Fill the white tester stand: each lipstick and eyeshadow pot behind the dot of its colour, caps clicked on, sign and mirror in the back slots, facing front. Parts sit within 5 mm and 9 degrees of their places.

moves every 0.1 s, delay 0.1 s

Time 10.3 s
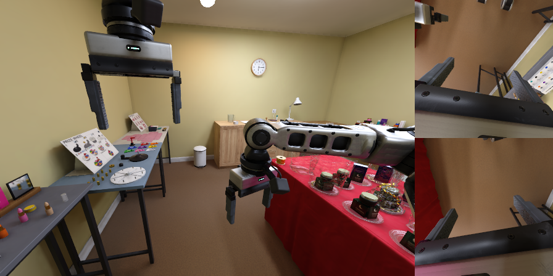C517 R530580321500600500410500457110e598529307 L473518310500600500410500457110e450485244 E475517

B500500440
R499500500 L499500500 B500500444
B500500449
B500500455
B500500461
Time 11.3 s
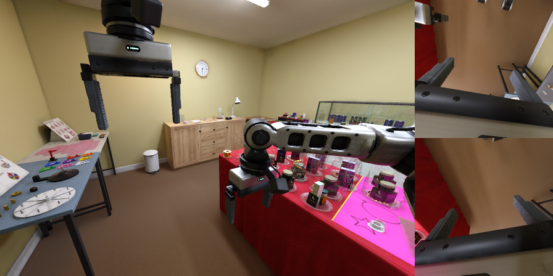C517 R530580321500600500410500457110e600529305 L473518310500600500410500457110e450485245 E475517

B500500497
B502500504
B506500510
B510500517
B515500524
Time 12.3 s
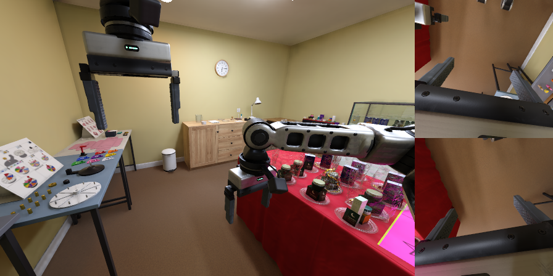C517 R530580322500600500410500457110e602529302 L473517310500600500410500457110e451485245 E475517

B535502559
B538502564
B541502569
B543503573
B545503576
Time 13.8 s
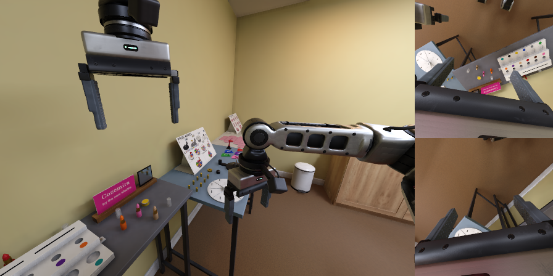C517 R530580322500600500410500457110e603528299 L472517310500600500410500457110e452484244 E475517

B546503578
B544504575
B542503572
B540503568
B537502563
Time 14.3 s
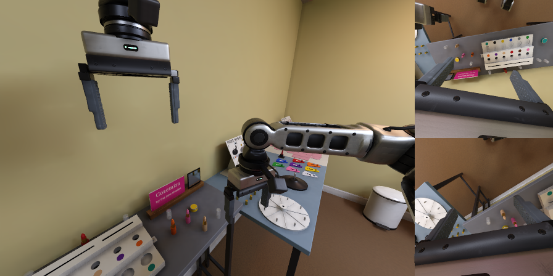C517 R530580322500600500410500457110e603528300 L472517310500600500410500457110e451484244 E475517

B534502558
B531501553
B528501547
B525501541
B521501535
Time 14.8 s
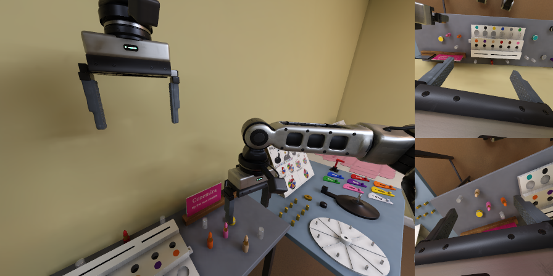C517 R530580322500600500410500457110e602528302 L472517310500600500410500457110e451484244 E475517

R501500499 L501500499 B517500529
Re501497498 B513500522
B509500515
R501499500 L501500500 B505500508
R501499500500501500500
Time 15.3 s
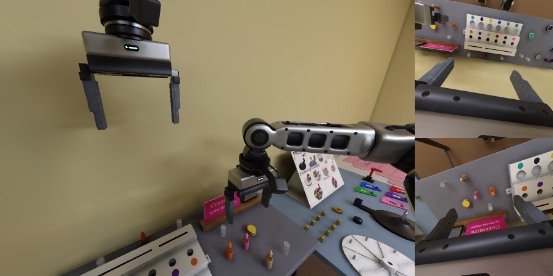C517 R530580321500600500410500457110e600527304 L473517310500600500410500457110e450484245 E475517

hold
hold
hold
hold
R506507499500499500460 L494508496500500500460
R513516499500499500460 L488517490500500500460e474494489
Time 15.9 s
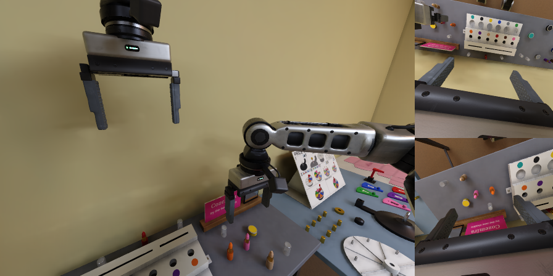C517 R530579322500600500410500457110e600528304 L473518310500600500410500457110e450485245 E475517

R521527498500498500460 L480527483500499500460e458496485
R527534498500498500465 L475535479500499500468e451499483
R530539498500497500500 L473539477e453503482
R529540498500497500500 L474540477e460504481
R523539498500497500500 L473540477500499500500e462508483
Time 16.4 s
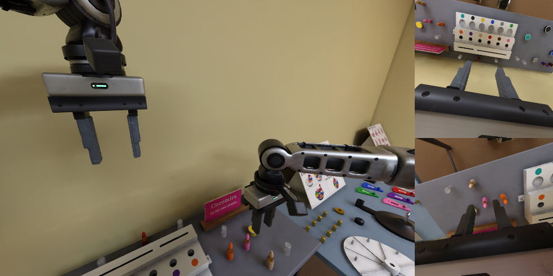C517 R542594321500600500411500454035e610538297 L462533301500600500410500456048e430483237 E475517

R517536498 L472539477e461512484
R510527499500499499500 L472540477e465512484
R505517499500499500500 L472540477499499500500e469512484
R501508500 L473539477e466518486
R500503500 L473539477500499500500e467521485
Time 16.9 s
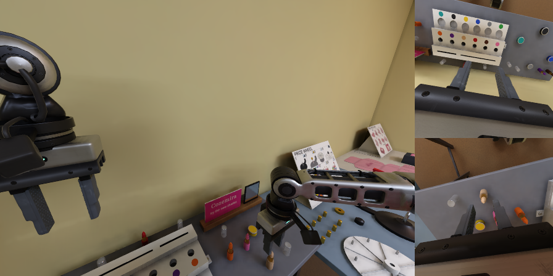C517 R550611320500600500413500451035e615544291 L447554289500600500411500454048e410489228 E475517

L472540477500499500500e468525484
L472540477e468529484
L473539477e467535484
L473539477500499500500e468539482
L472539477e470545479
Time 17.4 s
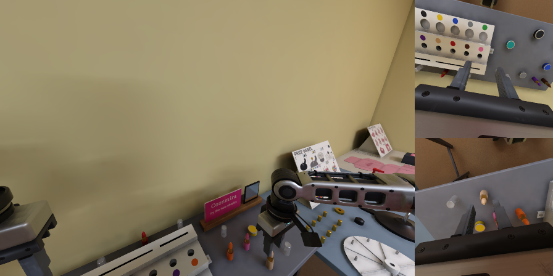C517 R550611320500600500413499451035e615545291 L433576276500600500412500453048e392504219 E475517

L472539478e475545477
L473540479500499501500e479544474
L475541479e484542473
L478541482500499500500e490537477
L483539486499499500500e493531482
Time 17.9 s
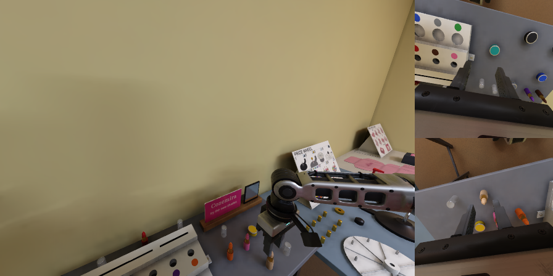C517 R550611320500600500413499451035e615545291 L418598265500600501412500452048e379527205 E475517

L489530491e496522489
L495519496
L499508499
L500503500
hold
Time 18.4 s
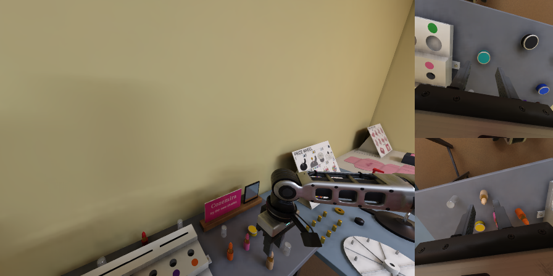C517 R550611320500600500413500451035e615545291 L413611260500600500413500451048e378537200 E475517

hold
E502502
E518516
E547542
E582572
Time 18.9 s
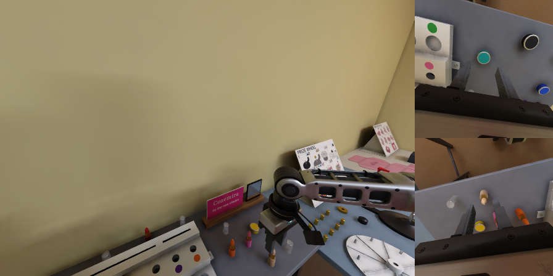C519 R553611318500600500411500454035e617544287 L415611263500600500411500454048e377537205 E477519

E610596
E623607
E617603
E594583
E558552
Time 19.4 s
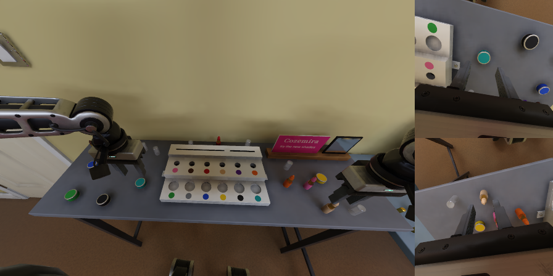C547 R596598278500600500400500509035e633531217 L450598306500600500400500509048e386524278 E510548

hold
hold
hold
hold
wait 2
L500513500
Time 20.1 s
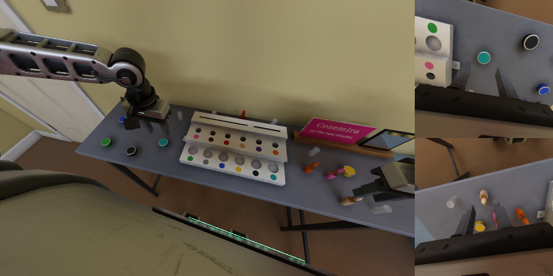C555 R602595266500600500403500523035e630528200 L462595315500600500403500524048e395521295 E518555

L500526499500499500500
L499533499e502514505
L499531500e503515505
L500523500
L501514500
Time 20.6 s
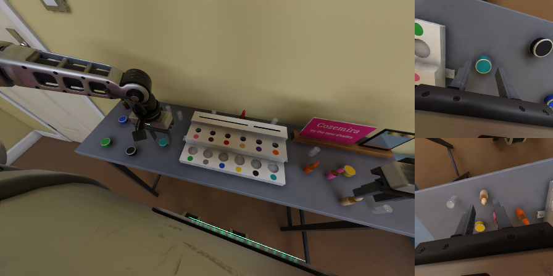C555 R602595266500600500403500523035e630528200 L462607315500600499403500523048e397526298 E518555

hold
hold
hold
L500500500501500499480
hold
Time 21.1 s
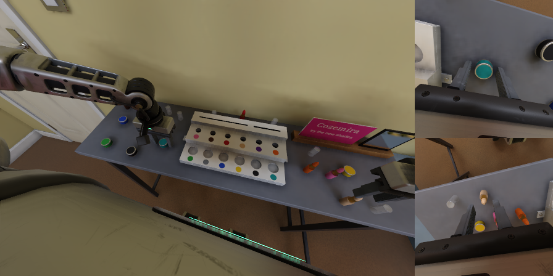C555 R602595266500600500403500523035e630528200 L462611315500600500403500523048e398527299 E518555

L500500500500500500500
L500500500
L501494500
L502485499500500500495
L512476497
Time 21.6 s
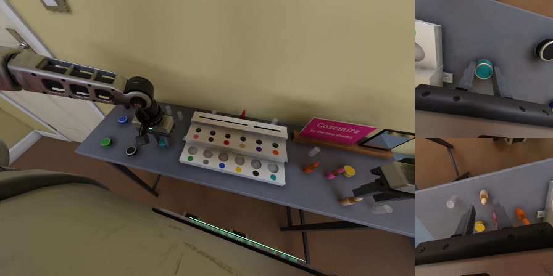C555 R602595266500600500403500523035e630528200 L462609315500600500403500523031e397527298 E518555

L527471492
L540474489
L546482487e541486530
L549490487
L551494487
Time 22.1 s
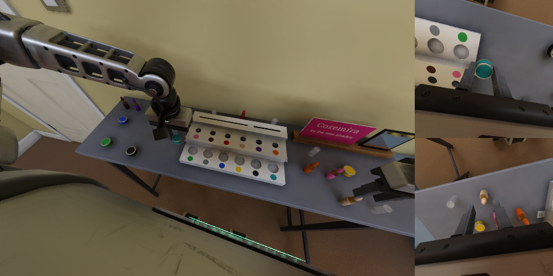C555 R602595266500600500403500523035e630528200 L480597310500600501403500523031e408521307 E518555

L552496486
L551496486
L551497486e555497513
L551497486e557496508
L551496486
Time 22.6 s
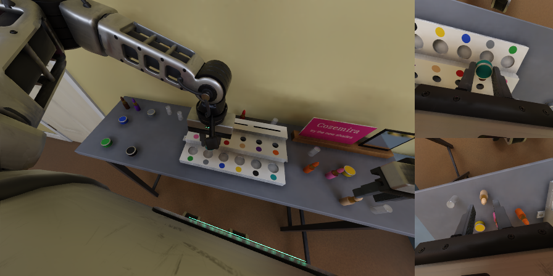C555 R602594266500600500403500523035e630528200 L507595303500600500403500523031e438519319 E518555

L551496486
L551496487
L551496487
L551499486
L550502486
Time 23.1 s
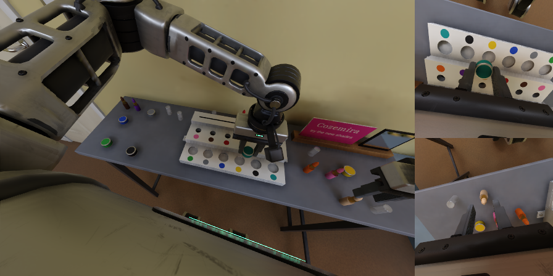C555 R602595266500600500403500523035e630528200 L535593295500600500403500523031e466520319 E518555

L546510487
L539520490
L527524493
L513521498
L503514500
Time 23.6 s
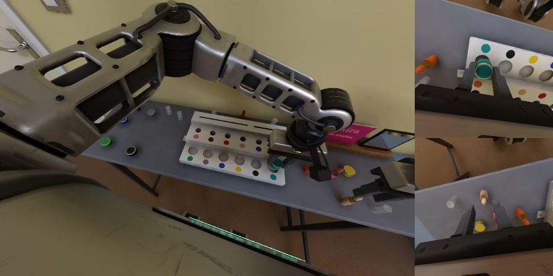C555 R602595266500600500403500523035e630528200 L555601290500600500403500523031e488527311 E518555

hold
L500501501
L500500501
hold
R500506500 L499501500
